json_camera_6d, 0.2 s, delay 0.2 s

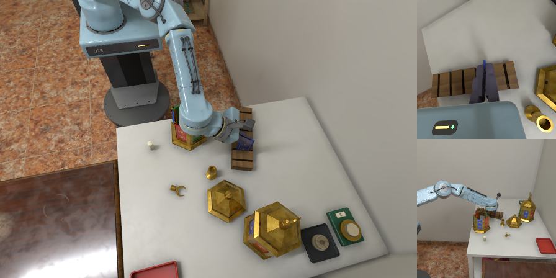R 120 5 696, 80 34 50, -8 88 -48, 3. Camera 707, 5 -48 -88
{"arm": {"position": [0.120, 0.005, 0.696], "rotation": [0.596, -0.342, -0.726, -0.076, 0.877, -0.475], "gripper": 0.003}}

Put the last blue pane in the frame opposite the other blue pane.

{"arm": {"position": [0.120, -0.002, 0.684], "rotation": [0.597, -0.342, -0.726, -0.076, 0.877, -0.475], "gripper": 0.000}}
